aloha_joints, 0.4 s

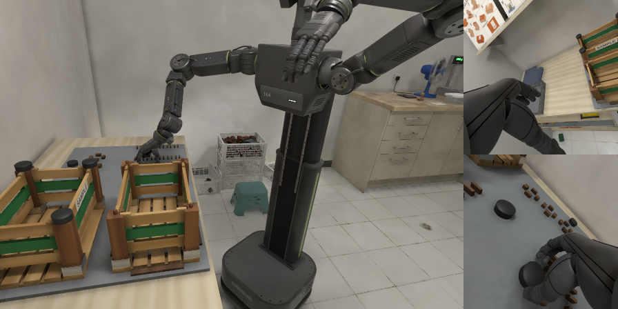R joints 77 60 -120 101 26 -55 109, 497 -354 38, -1 0 -100, 85 -52 0, 47, tips 12 9 105, 20 70 106, 6 68 105, -9 34 55, -18 33 50. L joints -13 128 33 108 107 -62 39, 491 288 499, 0 0 -100, -100 0 0, 81, tips 13 10 103, 18 -89 104, 3 -90 105, -11 -90 102, -24 -88 86. Torso joints 838. Base. Camera 978 571 570, -66 -62 -42, -71 71 7
[-0.220, 2.227, 0.569, 1.885, 1.873, -1.083, 0.684, 1.00, 0.013, 0.010, 0.103, 0.018, -0.089, 0.104, 0.003, -0.090, 0.105, -0.011, -0.090, 0.102, -0.024, -0.088, 0.086, 1.348, 1.040, -2.100, 1.755, 0.461, -0.957, 1.902, 0.58, 0.012, 0.009, 0.105, 0.020, 0.070, 0.106, 0.006, 0.068, 0.105, -0.009, 0.034, 0.055, -0.018, 0.033, 0.050, 0.838, 0.000, 0.000, 0.000]

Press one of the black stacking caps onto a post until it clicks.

[-0.221, 2.228, 0.569, 1.884, 1.874, -1.082, 0.684, 1.00, 0.013, 0.010, 0.103, 0.018, -0.089, 0.104, 0.003, -0.090, 0.105, -0.011, -0.090, 0.102, -0.024, -0.088, 0.086, 1.327, 1.028, -2.097, 1.736, 0.446, -0.948, 1.917, 0.33, 0.013, 0.024, 0.103, 0.019, 0.059, 0.104, 0.006, 0.058, 0.104, -0.009, 0.034, 0.053, -0.018, 0.033, 0.049, 0.838, 0.000, 0.000, 0.000]
